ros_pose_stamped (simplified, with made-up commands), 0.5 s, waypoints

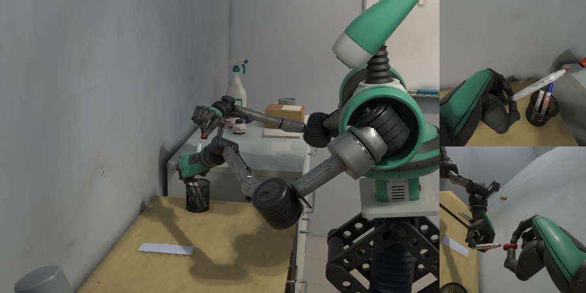R 570 -226 250, 31 71 -63, -1 67 74, 1, tips 18 34 107, 20 56 108, 6 45 63, -10 43 56, -22 42 50. L 568 -121 149, 7 -66 -75, -100 -7 -3, 0, tips 17 -36 105, 19 -57 107, 6 -43 71, -11 -38 104, -20 -39 57. Camera 163 1657 753, 17 -95 -27, -98 -18 1
right_pose: {position: {x: 0.5697, y: -0.2260, z: 0.2502}, orientation: {x: 0.062, y: 0.902, z: 0.402, w: 0.146}}
right_gripper: {position: 0.0015}
right_thumb: {thumb_x: 0.0183, thumb_y: 0.0337, thumb_z: 0.1065}
right_index: {index_x: 0.0201, index_y: 0.0555, index_z: 0.1080}
right_middle: {middle_x: 0.0065, middle_y: 0.0448, middle_z: 0.0629}
right_ring: {ring_x: -0.0099, ring_y: 0.0435, ring_z: 0.0556}
right_little: {little_x: -0.0219, little_y: 0.0418, little_z: 0.0505}
left_pose: {position: {x: 0.5681, y: -0.1209, z: 0.1491}, orientation: {x: 0.679, y: -0.643, z: 0.269, w: 0.232}}
left_gripper: {position: 0.0000}
left_thumb: {thumb_x: 0.0172, thumb_y: -0.0362, thumb_z: 0.1047}
left_index: {index_x: 0.0189, index_y: -0.0571, index_z: 0.1068}
left_middle: {middle_x: 0.0064, middle_y: -0.0434, middle_z: 0.0711}
left_ring: {ring_x: -0.0106, ring_y: -0.0383, ring_z: 0.1044}
left_little: {little_x: -0.0204, little_y: -0.0391, little_z: 0.0575}

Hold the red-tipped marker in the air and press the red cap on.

right_pose: {position: {x: 0.5691, y: -0.2169, z: 0.2493}, orientation: {x: 0.100, y: 0.869, z: 0.432, w: 0.219}}
right_gripper: {position: 0.0000}
right_thumb: {thumb_x: 0.0192, thumb_y: 0.0387, thumb_z: 0.1037}
right_index: {index_x: 0.0206, index_y: 0.0485, index_z: 0.1039}
right_middle: {middle_x: 0.0064, middle_y: 0.0443, middle_z: 0.0635}
right_ring: {ring_x: -0.0101, ring_y: 0.0429, ring_z: 0.0558}
right_little: {little_x: -0.0215, little_y: 0.0418, little_z: 0.0505}
left_thumb: {thumb_x: 0.0202, thumb_y: -0.0523, thumb_z: 0.0951}
left_index: {index_x: 0.0224, index_y: -0.0411, index_z: 0.0954}
left_middle: {middle_x: 0.0063, middle_y: -0.0434, middle_z: 0.0710}
left_ring: {ring_x: -0.0102, ring_y: -0.0381, ring_z: 0.1038}
